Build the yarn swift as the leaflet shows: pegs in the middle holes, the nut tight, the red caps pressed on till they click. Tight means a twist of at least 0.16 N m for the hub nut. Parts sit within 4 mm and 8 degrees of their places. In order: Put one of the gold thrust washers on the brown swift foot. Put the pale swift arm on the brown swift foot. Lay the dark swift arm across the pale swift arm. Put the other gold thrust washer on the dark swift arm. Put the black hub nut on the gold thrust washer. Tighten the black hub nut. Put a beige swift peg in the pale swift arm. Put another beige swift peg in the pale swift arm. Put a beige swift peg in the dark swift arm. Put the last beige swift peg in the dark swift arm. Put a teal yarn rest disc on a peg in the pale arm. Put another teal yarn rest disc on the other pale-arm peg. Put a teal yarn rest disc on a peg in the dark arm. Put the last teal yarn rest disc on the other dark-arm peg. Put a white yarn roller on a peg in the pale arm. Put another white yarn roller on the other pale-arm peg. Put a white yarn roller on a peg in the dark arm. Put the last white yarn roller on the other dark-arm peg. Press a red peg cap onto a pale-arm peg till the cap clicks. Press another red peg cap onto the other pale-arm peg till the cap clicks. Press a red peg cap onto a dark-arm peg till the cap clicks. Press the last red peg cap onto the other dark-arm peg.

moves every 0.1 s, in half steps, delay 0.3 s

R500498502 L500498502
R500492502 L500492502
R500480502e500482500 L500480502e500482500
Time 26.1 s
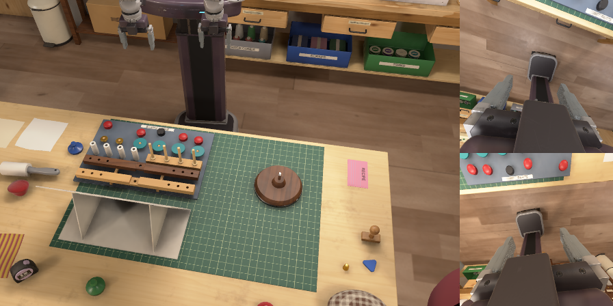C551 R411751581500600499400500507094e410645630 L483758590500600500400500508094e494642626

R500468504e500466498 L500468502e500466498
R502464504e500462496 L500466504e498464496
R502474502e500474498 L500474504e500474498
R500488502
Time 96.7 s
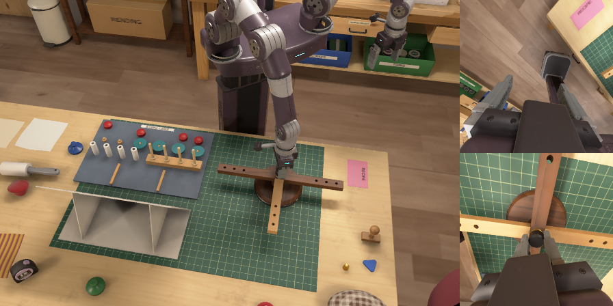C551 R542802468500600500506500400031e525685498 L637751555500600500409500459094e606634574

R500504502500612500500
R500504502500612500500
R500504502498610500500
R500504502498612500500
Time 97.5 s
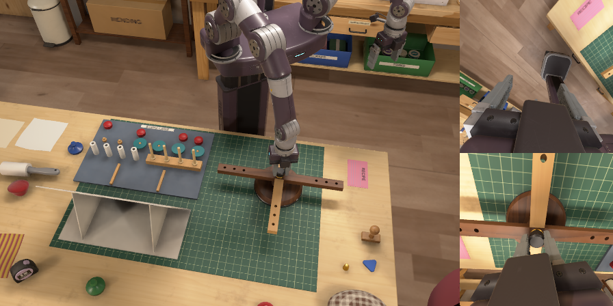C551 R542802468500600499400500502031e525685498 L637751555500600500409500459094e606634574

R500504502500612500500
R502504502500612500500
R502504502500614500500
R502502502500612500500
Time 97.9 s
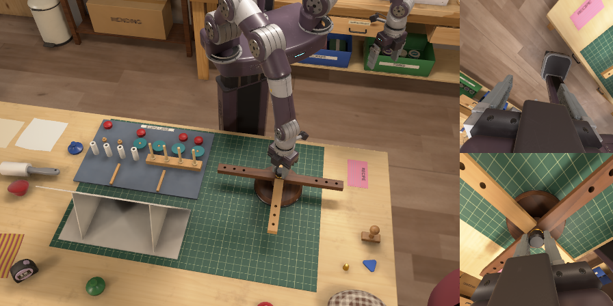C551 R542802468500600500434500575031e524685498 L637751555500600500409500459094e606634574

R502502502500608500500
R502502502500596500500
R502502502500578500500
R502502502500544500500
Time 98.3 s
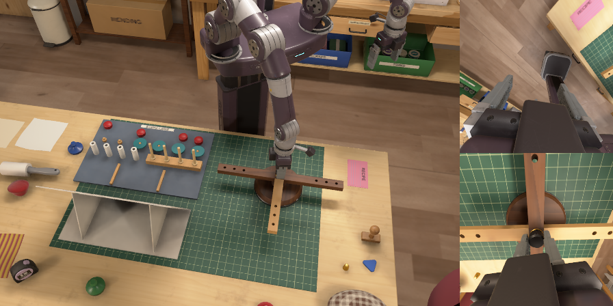C551 R542802468500600500511500599031e524685498 L637751555500600500409500459094e606634574

R502502500500516500500
hold
hold
R502502500500500500511
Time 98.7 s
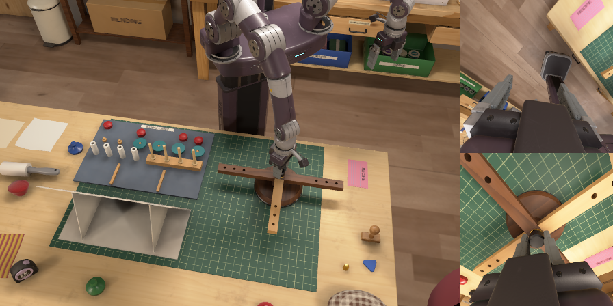C551 R542802468500600500562500578031e525685498 L637751555500600500409500459094e606634574

hold
R500502502
hold
R496498504500496500500
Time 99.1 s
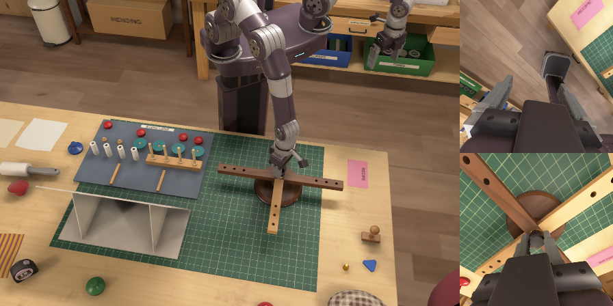C551 R542802468500600500563500578041e525685498 L637751555500600500409500459094e606634574

R496498502500470500500
R498498502500440498500
R500498502500414498500
R498500500500396500500
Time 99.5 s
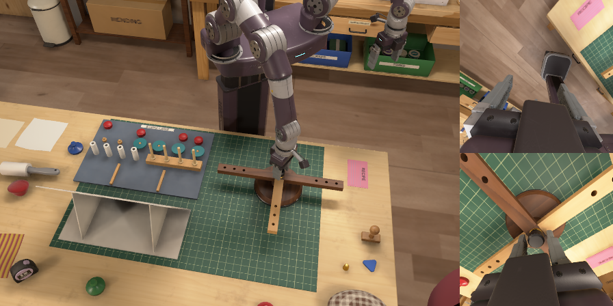C551 R543803468500600500562500579042e525685498 L638751554500600500409500459094e606634574

R498500500500390500500
R498498502500390498500
R498498502500388498500
R498498502500388500500e498504504
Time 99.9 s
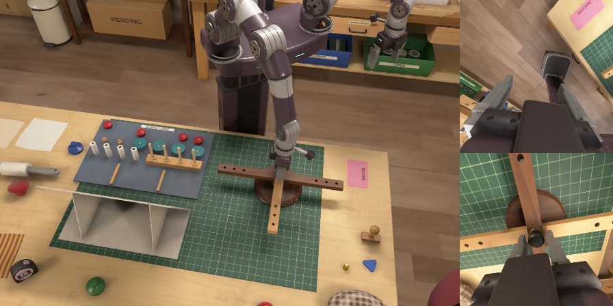C551 R542803468500600500506500600042e525685498 L638751554500600500409500459094e606634574

R498498502502388500500
R498498502502388500500
R498498500500388500500
R498500502500388500500
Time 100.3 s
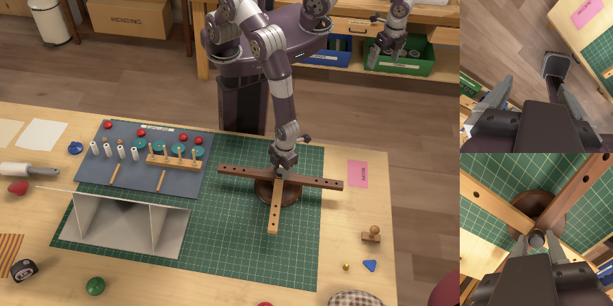C551 R542803468500600499430500572042e525685498 L638751554500600500409500459094e605635574

R498500502502388498500
R498498502502388498500
R498498500500388500500
R498498500500388500500
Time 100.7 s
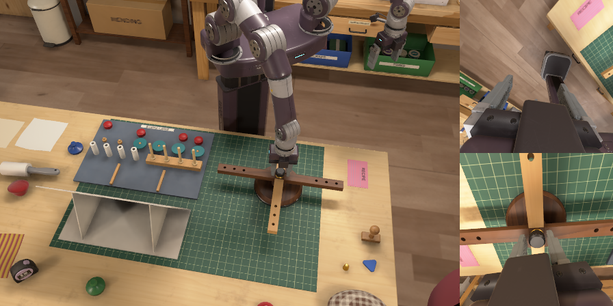C551 R542803468500600499400500496042e525685498 L638751554500600500409500459094e605635574

R498500502500388500500
R498500502500388500500
R500498502500388500500e498504504 Le502500500
R498498502500390498500
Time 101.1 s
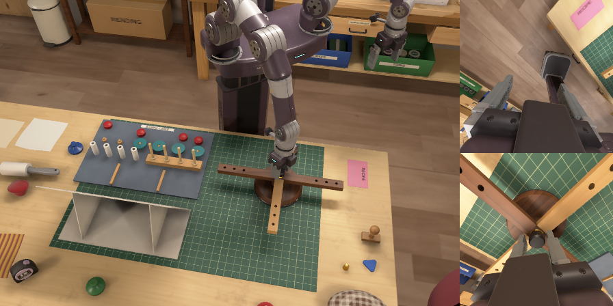C551 R542803468500600500437500423042e525685498 L638751555500600500409500459094e605635574

R498498502500390498500
R498498500500388500500
R498498500500388500500
R498500502500388500500
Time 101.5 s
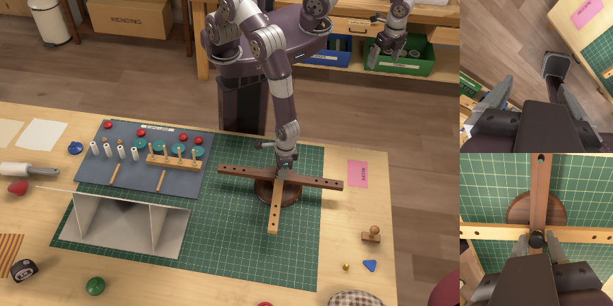C551 R542803468500600500515500401042e525685498 L638751554500600500409500459094e605635574

R498500502500388500500
R498498502500390500500
R498498502502406498500
R498498500500426498460
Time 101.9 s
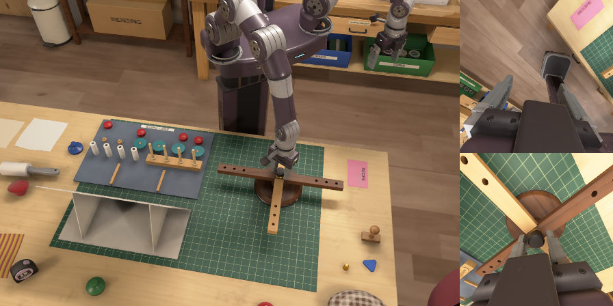C551 R542803468500600500584500445042e525685498 L638751554500600500409500459094e605635574

R498498500500456500460
R500498502500486500468
hold
R500498502500506500500
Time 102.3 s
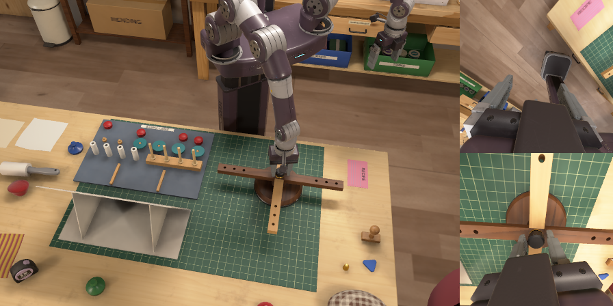C551 R542803468500600500599500513032e525685498 L638751555500600500409500459094e605635574

R500498502500530500500
R500498502498562500500
R500498502498588500500
R500498502500604500500
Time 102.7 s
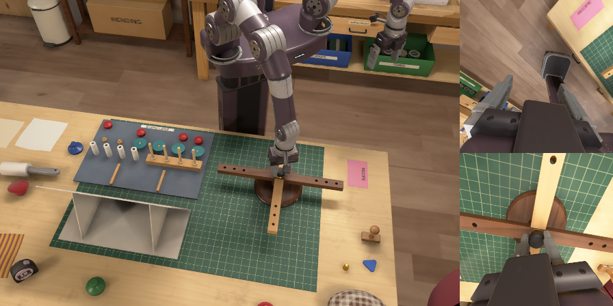C551 R542803468500600500599500516031e525685498 L637751554500600500409500459094e605635574

R500498502500614500500e498506504 Le502500500
R500498502500614502500
R500498502500614502500
R500498502500614500500
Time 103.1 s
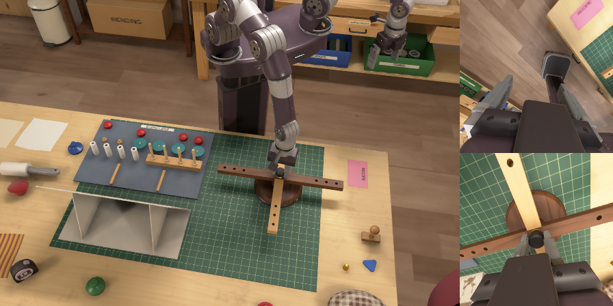C551 R542803468500600500592500460031e525685498 L637751554500600500409500459094e605635574

R500498502500614500500
R500498502500612500500
R500498502500612500500
R500498502500612500500
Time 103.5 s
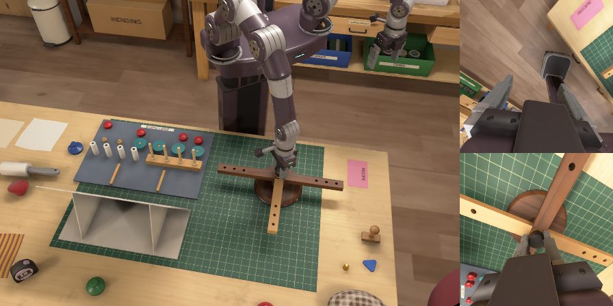C551 R542803468500600500531500405031e525685498 L637751554500600500409500459094e605635574

R500498502500612502500
R500498502500612502500
R500498502498612500500
R500498502498614500500
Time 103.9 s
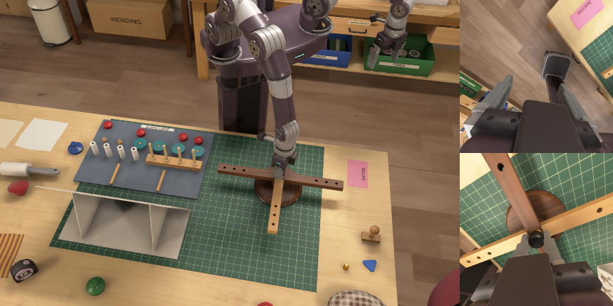C551 R542803468500600500450500414031e525685498 L637751554500600500409500459094e605635574

R500498502500614502500
R500498502500612502500
R500498502498612502500
R500498502498612502500
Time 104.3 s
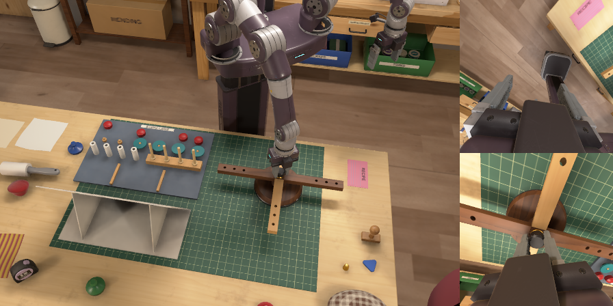C551 R542803468500600500402500480031e525685498 L637751554500600500409500459094e605635574

R500498502500612500500e498504506 Le502500500
R500498502500612500500
R500498502500612500500
R500498502500614500500
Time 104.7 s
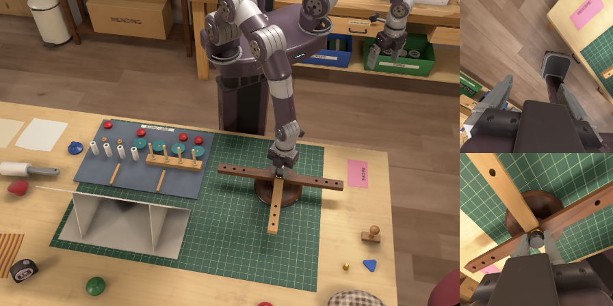C551 R542803468500600500427500568031e525685498 L637751554500600500409500459094e605635574

R500498502500614500500
R500498502498610500500
R500498502498596502500
R500498502500576502500
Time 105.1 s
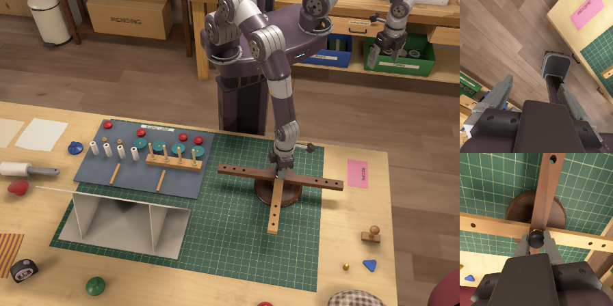C551 R542803468500600500491500600031e524686498 L637751554500600500409500459094e605635574

R500498502500544500500
R500498502498516500500
hold
hold
